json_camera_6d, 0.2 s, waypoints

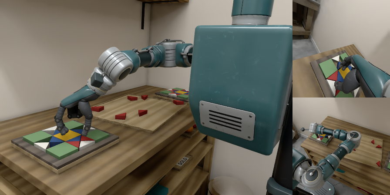R -202 94 624, -8 97 25, -99 -10 6, 43, tips 15 19 124, 23 77 125, 6 76 125, -10 40 65, -22 39 59. Base. Camera 330, 5 -96 -26
{"arm": {"position": [-0.202, 0.094, 0.624], "rotation": [-0.085, 0.242, -0.967, -0.993, -0.101, 0.062], "gripper": 0.043, "thumb": [0.015, 0.019, 0.124], "index": [0.023, 0.077, 0.125], "middle": [0.006, 0.076, 0.125], "ring": [-0.010, 0.040, 0.065], "little": [-0.022, 0.039, 0.059]}, "base": [0.000, 0.000, 0.000]}

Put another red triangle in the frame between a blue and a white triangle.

{"arm": {"position": [-0.203, 0.046, 0.674], "rotation": [-0.085, 0.243, -0.966, -0.993, -0.101, 0.062], "gripper": 0.044, "thumb": [0.015, 0.018, 0.124], "index": [0.023, 0.077, 0.125], "middle": [0.006, 0.076, 0.125], "ring": [-0.010, 0.040, 0.066], "little": [-0.021, 0.039, 0.060]}, "base": [-0.001, 0.001, 0.000]}
